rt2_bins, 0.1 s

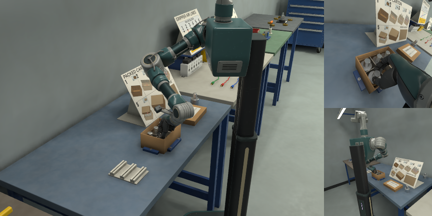R 317 93 72, 32 0 -95, 11 -99 4, 16, tips 16 31 124, 24 62 126, 6 63 125, -10 42 56, -22 41 51. Base. Camera 347 1479 878, -2 -90 -43, -100 2 0

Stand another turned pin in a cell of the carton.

0 128 128 128 128 128 128 207 128 128 128 128 128 128 128 128 128 128 128 128 128 128 128 128 128 128
